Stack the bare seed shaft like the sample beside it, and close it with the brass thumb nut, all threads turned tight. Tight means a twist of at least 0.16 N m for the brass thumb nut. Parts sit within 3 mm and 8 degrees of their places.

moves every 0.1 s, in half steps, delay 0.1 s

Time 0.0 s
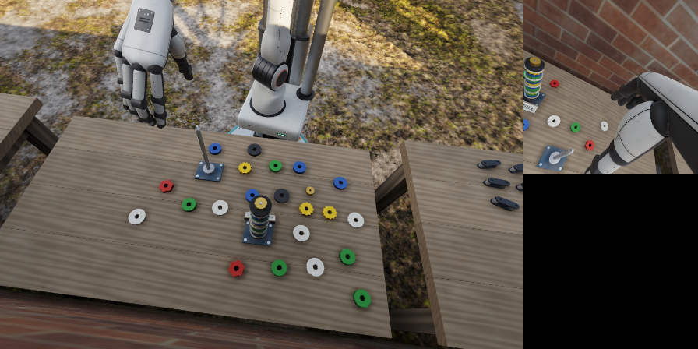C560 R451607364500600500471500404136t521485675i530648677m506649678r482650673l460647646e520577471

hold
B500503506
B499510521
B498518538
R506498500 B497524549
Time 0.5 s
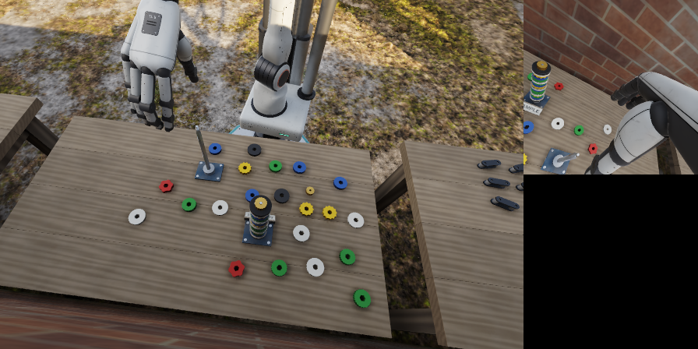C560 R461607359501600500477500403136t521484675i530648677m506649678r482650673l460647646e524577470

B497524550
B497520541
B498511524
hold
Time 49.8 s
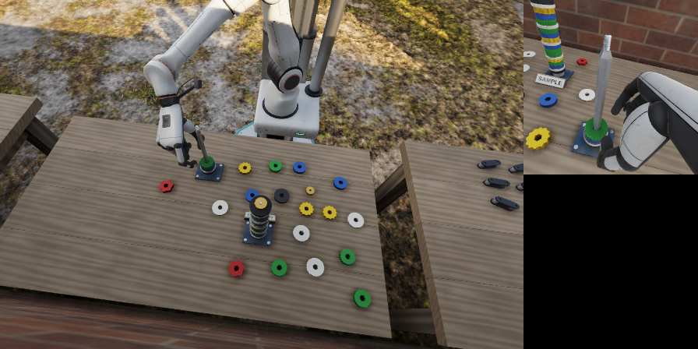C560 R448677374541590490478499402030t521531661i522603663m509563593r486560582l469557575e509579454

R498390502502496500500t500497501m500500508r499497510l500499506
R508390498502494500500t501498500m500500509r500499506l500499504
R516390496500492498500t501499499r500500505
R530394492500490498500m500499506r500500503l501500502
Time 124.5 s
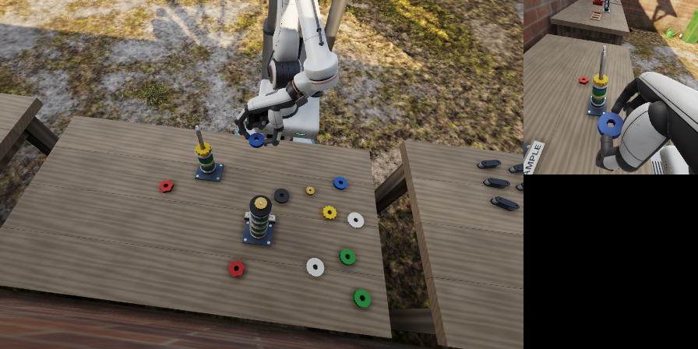C560 R497659374484591461409502542027t523533658i523601660m509563590r486560580l469559573e527580489

R420424493500530504500
R420422493500532504500
R418426493500532504500
R412438493500530504500
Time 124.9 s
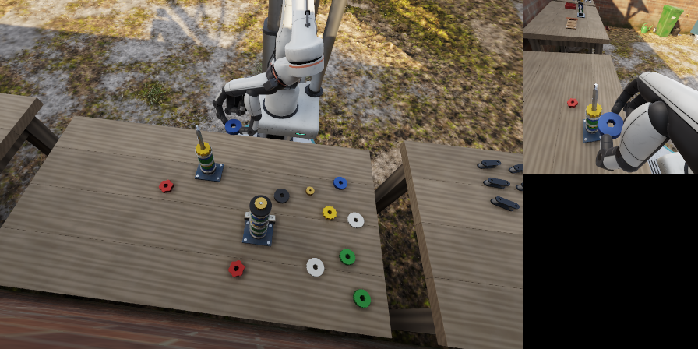C560 R477640373474591467422501563027t523533658i523601660m509563590r486560580l469559573e531578481

R404452491500528504500
R406472491500524502500
R420496493500520502500
R444518496500512504500
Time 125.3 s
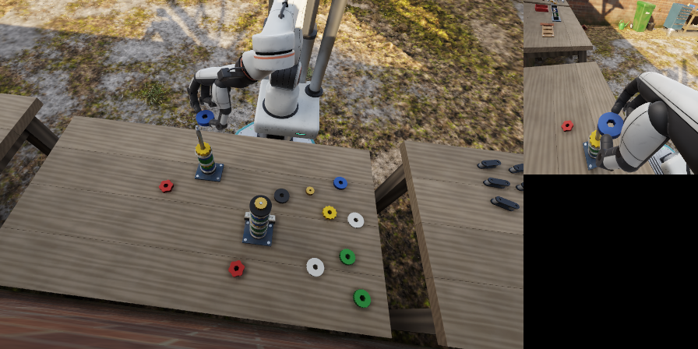C560 R458637371470591472433501575027t523533658i523601660m509563590r486560580l469559573e531577469

R470522498500506504500
R490512500
hold
R500500500
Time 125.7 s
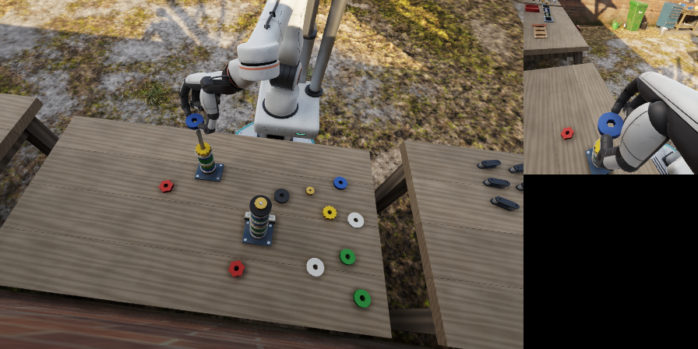C560 R456639372468591472435500576027t523533658i523601660m509563590r486560580l469559573e531576467

hold
R500504500500502502500
R500514500500506502500
R500524498500506500500t501508497m500501499r500501499
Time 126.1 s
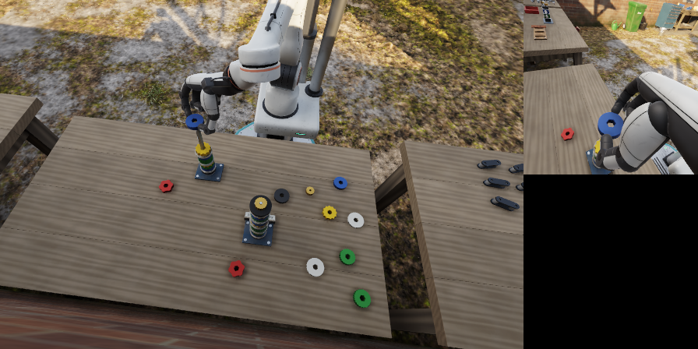C560 R456641371467590473437500577027t523533658i523601660m509564590r486560580l469559573e531576465

R500526498
R500528500
R500530502
R500544502
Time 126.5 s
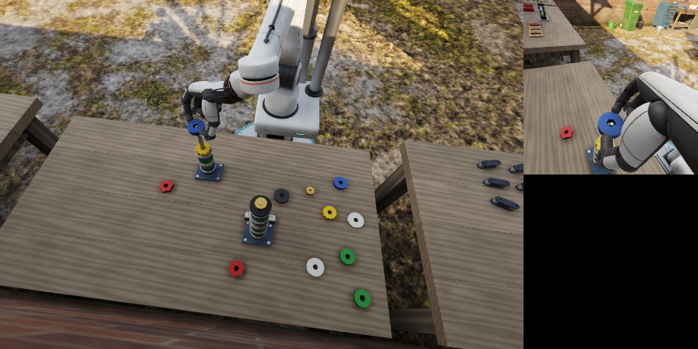C560 R456648371467590473437500578027t523534657i523601660m509564589r486561579l469559573e530576464

R500568502
R500586500
R498590500
R498570502
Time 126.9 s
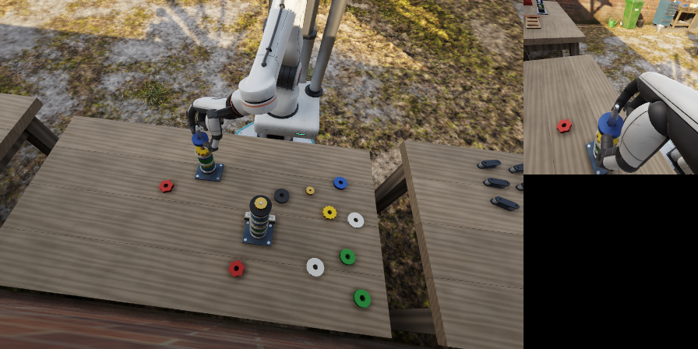C560 R456665371467590474437499578028t523533657i523601660m509564589r486561579l469559573e529576460

R500540502
R500518500
hold
hold
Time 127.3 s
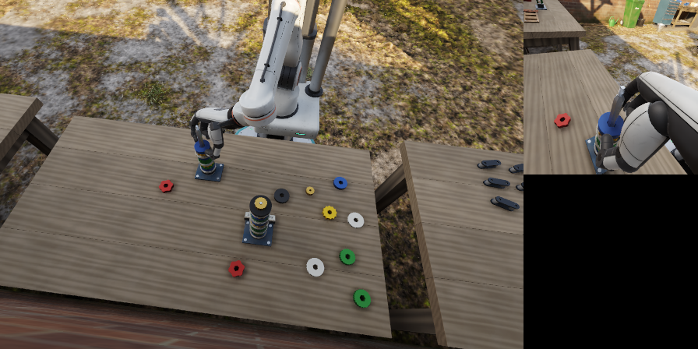C560 R456671371467590473437500578028t523533657i523601659m509564589r486561579l469559573e528577458

R500500502t501506499i501494499
R504498506t500502500i500498500
R524492520t500500501i500500501
R546486534t497500502i499501503
R558488527500498500500t498498503i499502503
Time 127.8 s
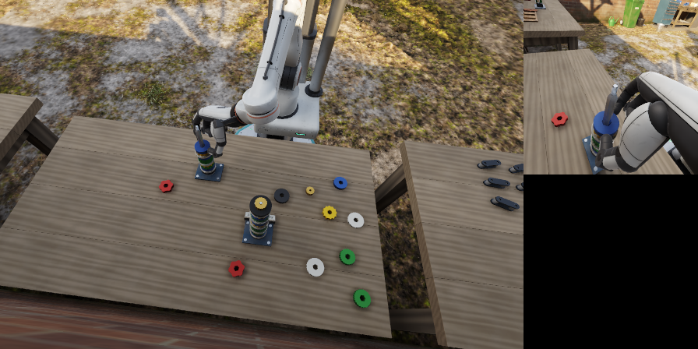C560 R461669375467590473437500578028t523533658i523601661m509564589r486561579l469559573e530576464

R560498507500496500500t498497503m500498506r500500504l501498503
R568508479500492498500t499497502i500502500m500497510r500498505l501496505
R576516457500490498500m500498512r500497510l500499506
R582520445500488498500t500498501m500500509l500499504
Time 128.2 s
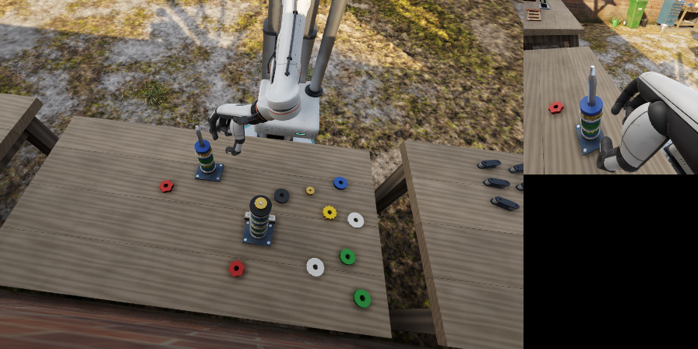C560 R479671370468590471432499574031t521530661i522604662m509562600r486558587l469557578e530576464

R583520439500486498500t501499500i500501500m500500506r500500505
R583518437500486498500t501499500m500500504r500500503l501500502
R585518437500484498500r500500503l500501504
R581518439500484498500r500500503l501500502
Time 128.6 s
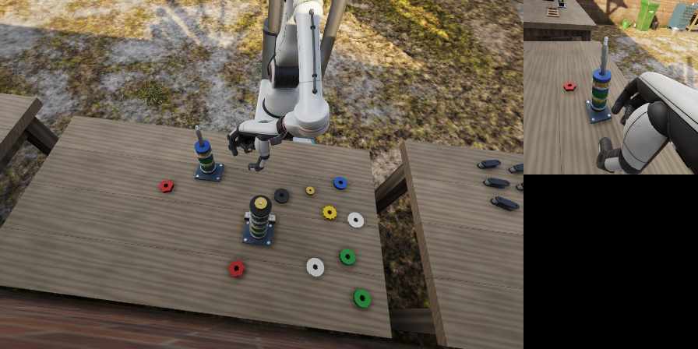C560 R495675358470590469426499567033t522529661i522604662m509562605r486558591l469557581e531577453

R581518437498484496500r500500502l500500502
R581518437498484496500l501499502
R581518435498482498500
R579520435498482498500
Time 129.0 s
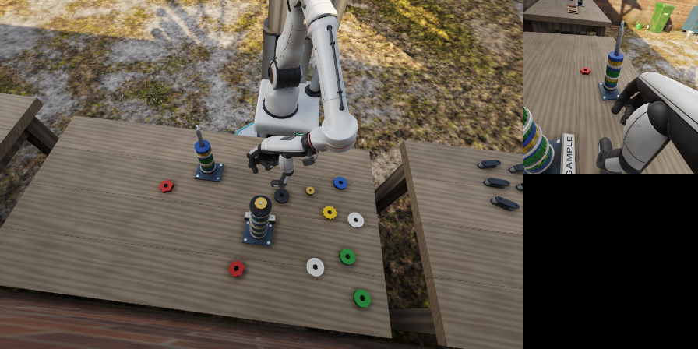C560 R513679344474590466419499559033t522529661i522604662m509562605r486558593l470556584e536580441

R579520433498482498500
R579522433500480498500
R575524435500478498500
R577524435498480496500
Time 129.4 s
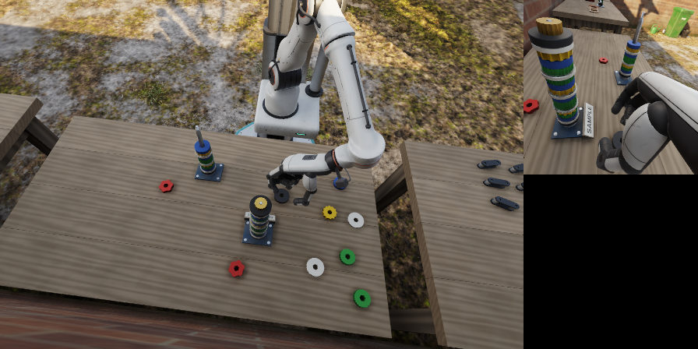C560 R533685327480591463411498546033t522529661i522604662m509562605r486558593l470556584e543584429

R579522435498482496500
R577520437498484498500
R579520437498486498500
R581522437498486498500
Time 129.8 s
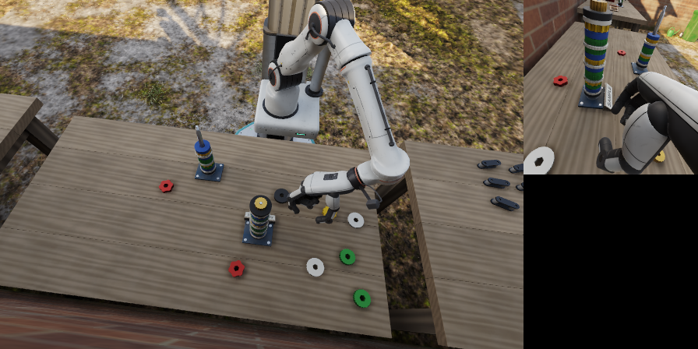C560 R551690313484591462407499537033t522529661i522604662m509562605r486558593l470556584e552592418

R579524437498486498500
R579526437496484498500
R577526439496484498500
R577528441498486498500
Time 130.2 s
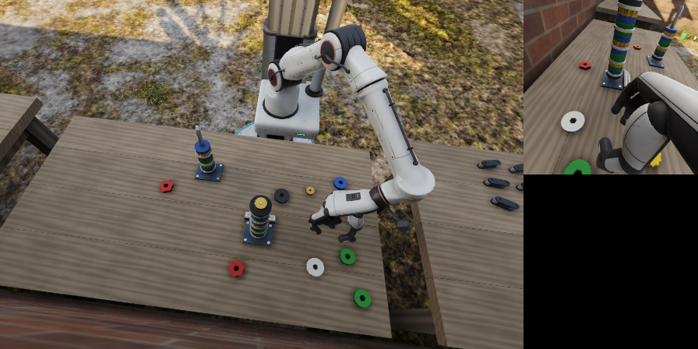C560 R569697300488591460404499527033t522529661i522604662m509562605r486558593l470556584e561604407

R574534443498488498500
R556536456498490498500
R534532472498492498500
R516516486
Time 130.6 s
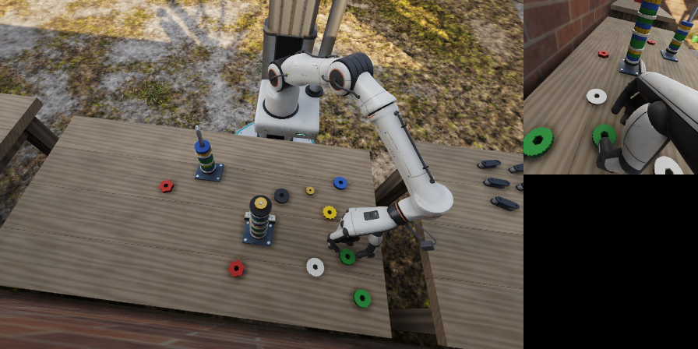C560 R580705291490591460402499522033t522529661i522604662m509562605r486558593l470556584e568616400

hold
R500496500
hold
R498502502
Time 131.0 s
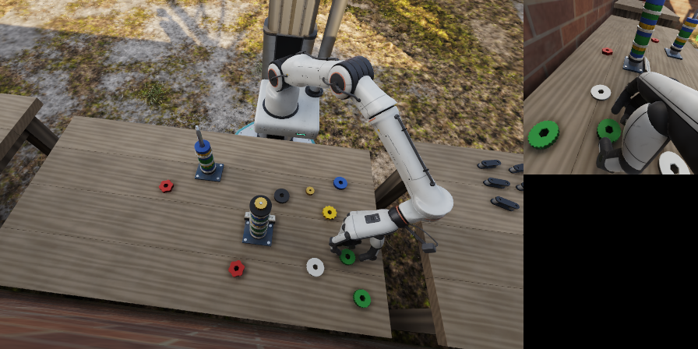C560 R580705291491591459402500521033t522529661i522604662m509562605r486558593l470556584e568617400

R498516502
R500528502
R500526502
R498516502
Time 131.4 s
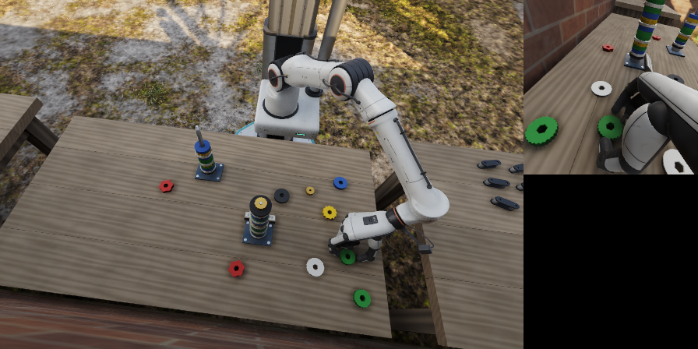C560 R580710291491591459402500521033t522529661i522604662m509562605r486558593l470556584e569619399

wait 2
R498502502
hold
Rt501502496i501498495
Rt500502500i500498500
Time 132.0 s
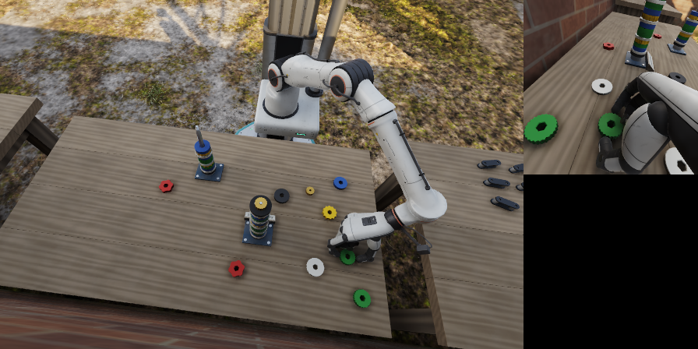C560 R580710291491591459402500521032t522529660i522604661m509562605r486558593l470556584e569619399

Rt500506499i500495499m500500498r500500498l500500498
Rt500509498i501492498m500500495r500500496l501500496
Rt501510496i502491496r500500496l501501496
Rt501508497m500500495r500500496l501501496
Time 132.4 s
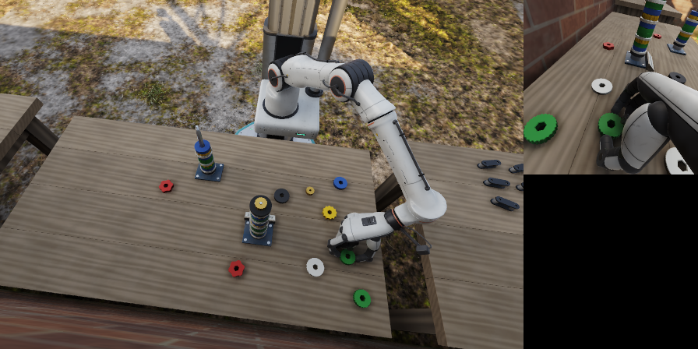C560 R580711291491591459402500521027t522533658i523600660m509562601r486557590l470556581e569619399

R498494502m500500496r500500496l501501497
R498490502m500500496r500500496l501501497
R496484504t501508497m500500496r500501496l500501497
R484464512498502500500i501493497m500500496r500501496l500501497
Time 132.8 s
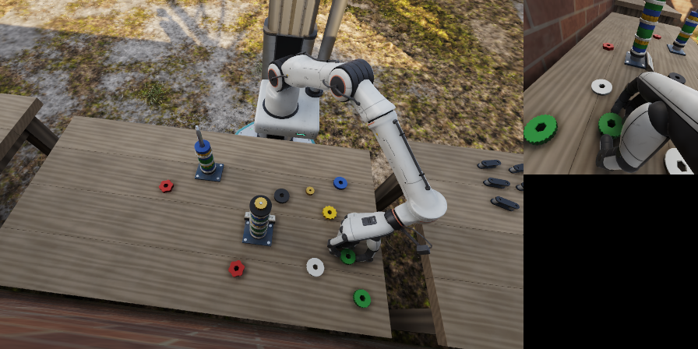C560 R580708291491591459402500521027t523533657i523600659m509562595r486558585l470558576e569618399

R468442522500504500500m500500496r499501496l500501497
R448430532500506500500m500500496r499501496l500501497
R432430543500510500500
R424436549500510500500m500501497r500502498
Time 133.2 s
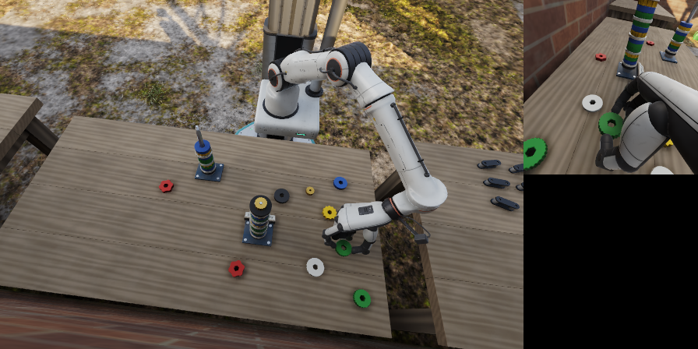C560 R570696298489590458403500525026t523533657i523600659m509562591r486559581l469559573e562605406

R420440551502512500500
R416442553502512502500
R418446553502512502500
R418448553502514502500
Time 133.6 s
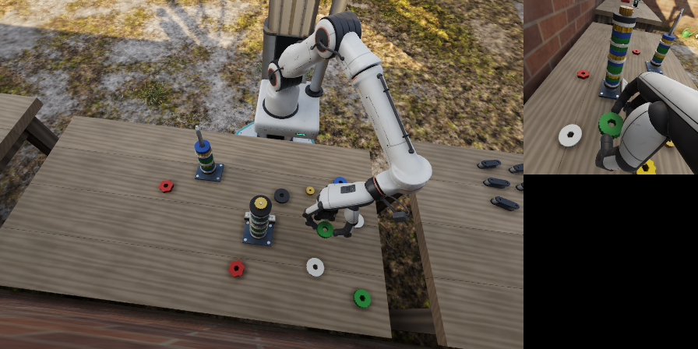C560 R550682310486590460406501534027t523533657i523600659m509563589r486560580l469559573e552593417

R418448553502514502500
R418446553500514500500
R418446553500514502500
R420446553502514502500
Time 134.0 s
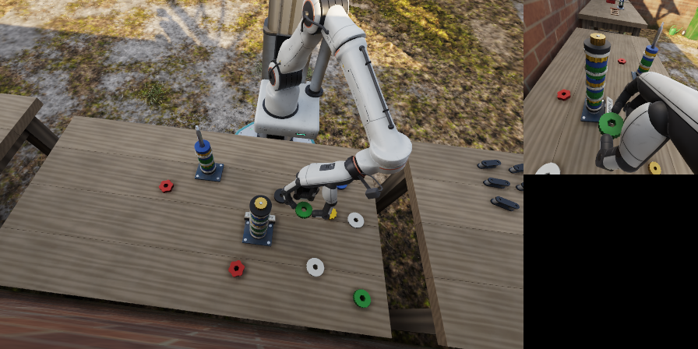C560 R532670322483590461409501542027t523533657i523600659m509563589r486560580l469559573e543584429

R420444553502514502500
R422438553502510502500
R426436551502508502500
R426434553
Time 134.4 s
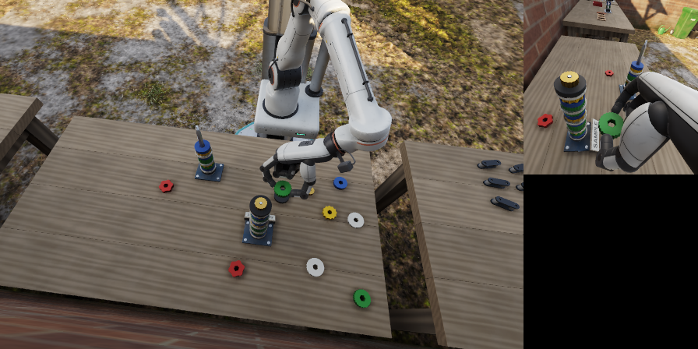C560 R516657333480590462412501548027t523533657i523600659m509563589r486560580l469559573e536579442

R426438551502504502500
R418440555500504502500
R416450555500504502500
R414458557502506502500
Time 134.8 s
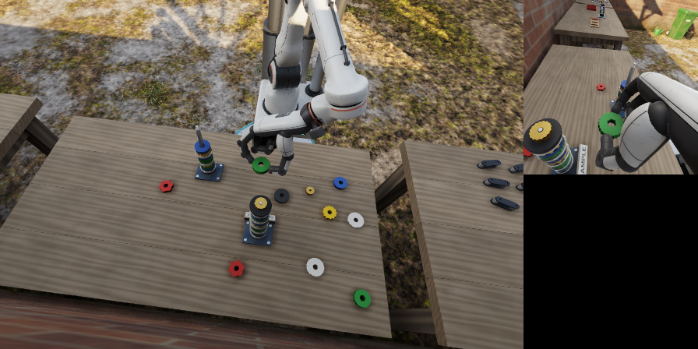C560 R501646343480590462413501549027t523533657i523600659m509563589r486560580l469559573e531577457

R410464557502506502500
R410468555500506502500
R408472557500506502500
R410476557502506502500
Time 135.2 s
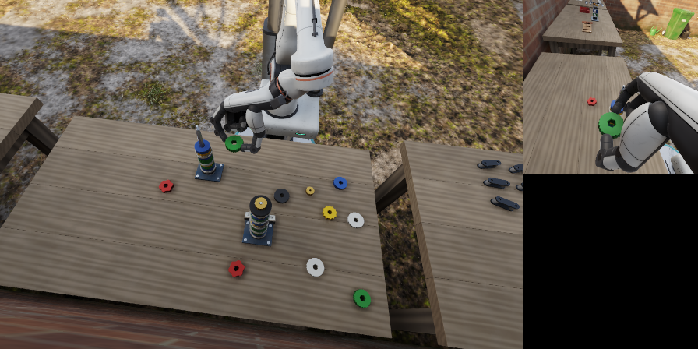C560 R479639357479591463415501552027t523533657i523600659m509563589r486560580l469559573e530577470

R406482557502506502500
R410488555500508504500
R418494551500508504500
R438506539
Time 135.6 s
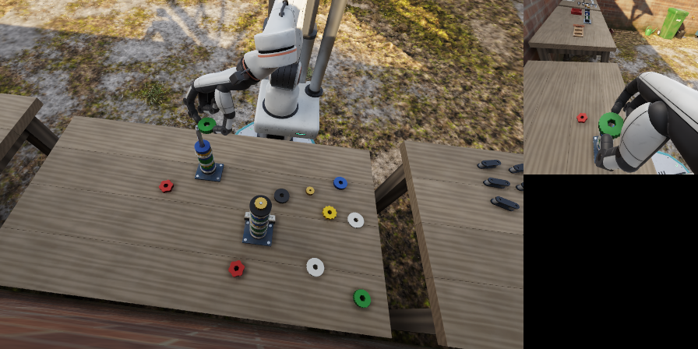C560 R460637369477590464417501556027t523533657i523600659m509563589r486560580l469559573e534577477

R456516526502504502500
R480512510
R494504502
hold
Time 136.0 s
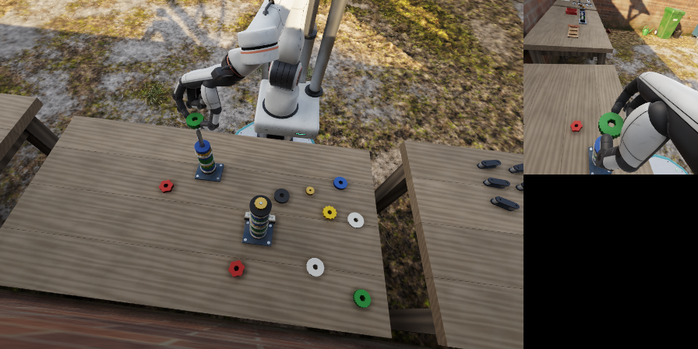C560 R456639372476591465418500557027t523533657i523600659m509563589r486560580l469559573e535578477

hold
R498506498
R498512498
R498514498
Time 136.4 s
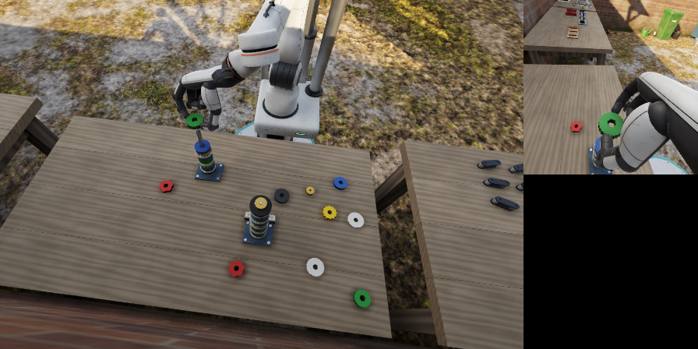C560 R456640371476591465418500557027t523533657i523600659m509563589r486560580l469559573e535577477

R500514498
R500518500
R500524500
R500528500
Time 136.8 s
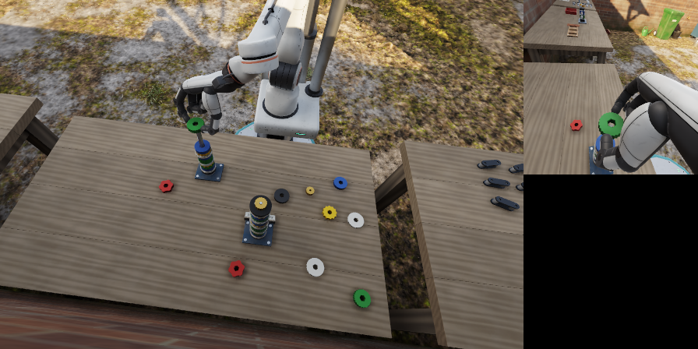C560 R456645371476591465418500557027t523533657i523600659m509563589r486560580l469559573e534577476

R500532500
R500548502
R500566502
R498574500
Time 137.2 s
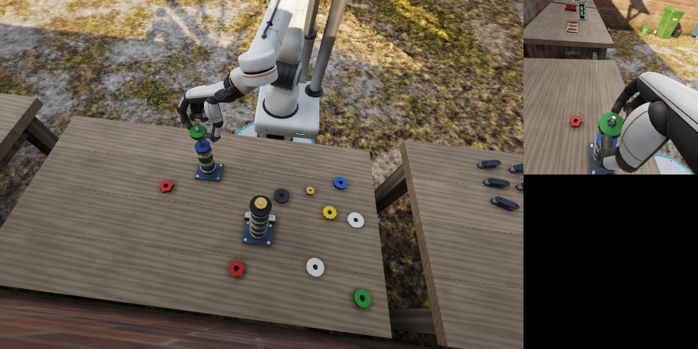C560 R456658371476591465418500557027t523533657i523600659m509563589r486560580l469559573e534577474

R498570500
R498550502
R500526502
R500510500
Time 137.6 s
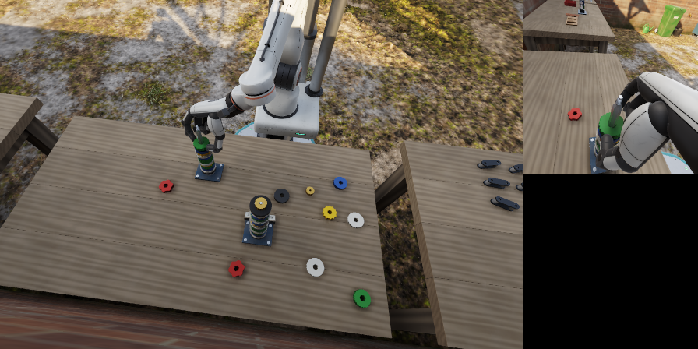C560 R456667371476590465418500557027t523533657i523600658m509563589r486560580l469559573e533577471

hold
hold
R500500502t501506499i501495499m500501500
R502498506t500502500i500498500
R518488526t500499501i500500501m500499500
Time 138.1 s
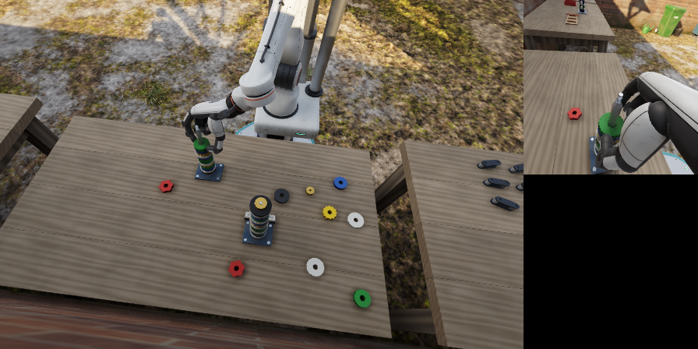C560 R456667371476590465418500557028t523532657i524600659m509564589r486560580l469559573e533577472

R538478544t497500502i499501503m500499500
R552470536t498499504i499502504
R556474512500498500500t498497504i499503503m500499506r500499502l500499502
R568488479t499497502m500498510r500498509l501497508
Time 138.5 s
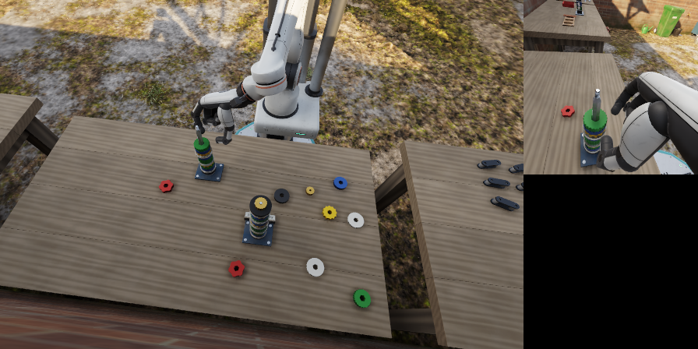C560 R468661377475590464417500556030t521530661i522603663m509562592r486559581l469558574e534579483

R576502451502496498500i500502500m500498510l500499506
R579514435502494498500m500500509r500499505l500499503
R579522431500492498500t501499500m500501506r500500503l500500502
R579526427500490498500m500501505r500500503l500500502
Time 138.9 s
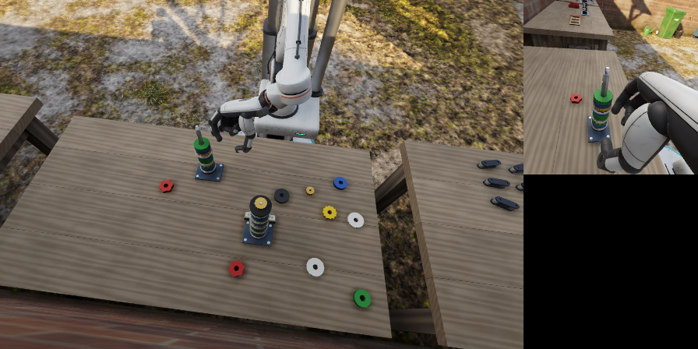C560 R483664365476590464416499554032t521529661i522604663m509561603r486558589l469557579e530577473

R579528427500490498500
R575530429498490496500r500500503l501500502
R577532429498488496500l501500502
R575532431500486498500r500499502
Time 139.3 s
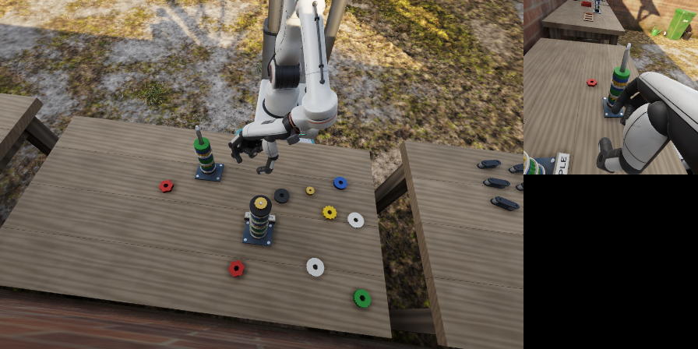C560 R503672348479590463412499547033t522529661i522604663m509561605r486558593l470557582e531577457

R577534427498486498500l500499502
R573534427498484496500
R573534427498480496500
R573534427498476498500
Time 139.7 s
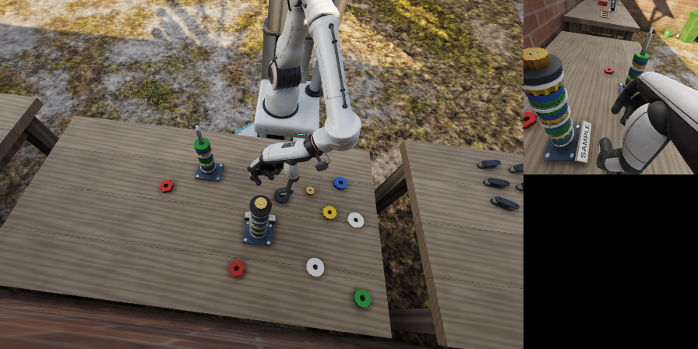C560 R519680331484591461407499536033t522528661i522604663m509561605r486557594l469556584e536579441

R569534425498474498500l501500501
R565532423498472498500
R561532421498472498500
R559532417498472498500
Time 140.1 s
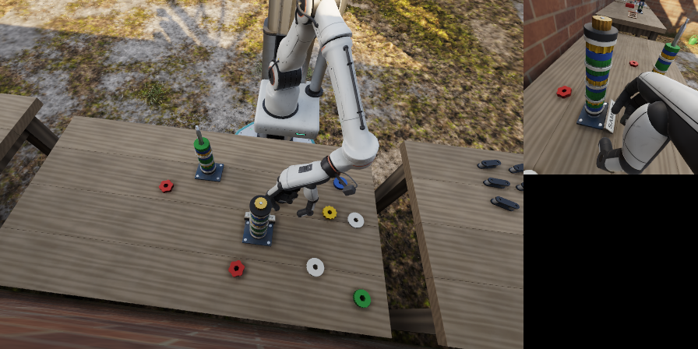C560 R533688314492591459402499517033t522528661i522604663m509561605r486557594l470556585e542584429

R557532413498474498500
R553532414498476498500
R551532414498476498500
R549536412498476498500
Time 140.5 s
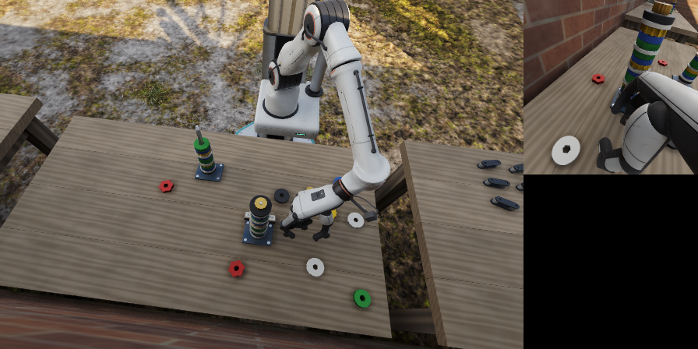C560 R544695297498591459400499502033t522528661i522604663m509561605r486557594l470556585e547592416

R545540420498480498500
R533544440496484498500
R522540462496488498500
R510524480
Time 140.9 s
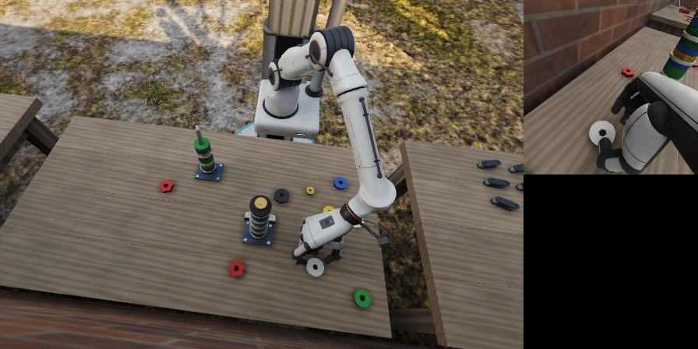C560 R552704284504591459400500490033t522528661i522604663m509561605r486557594l470556585e551601405

hold
hold
hold
R498510502
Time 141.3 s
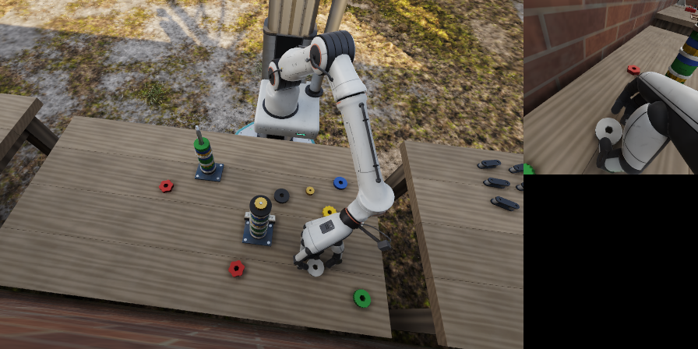C560 R553705283504591458401500490033t522528661i522604663m509561605r486557594l470556585e551602405

R496522502
R496522502
R498514502
hold
